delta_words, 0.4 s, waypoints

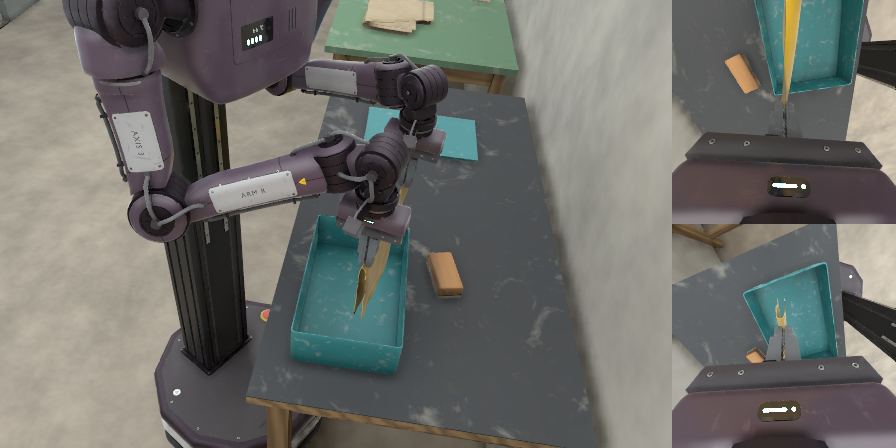R 102 707 667, 0 100 0, -93 0 36, 2. L 190 706 889, 0 100 0, -93 0 37, 2. Base. Camera 964, 5 69 73, 100 -7 0

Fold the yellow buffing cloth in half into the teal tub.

R right 15 near 6 ccw 3 close 2 L up 1 near 1 ccw 3 close 2 B500500500
